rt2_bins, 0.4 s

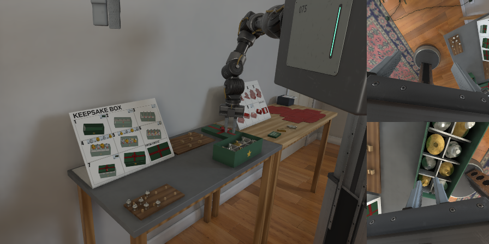R 153 -531 140, 0 0 -100, -93 36 -1, 24. L 570 117 574, 1 0 -100, 0 -100 0, 110. Base. Camera 484 586 546, -9 -95 -31, -100 9 3

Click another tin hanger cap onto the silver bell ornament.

0 188 179 123 128 128 126 199 128 128 128 128 128 128 0 128 128 128
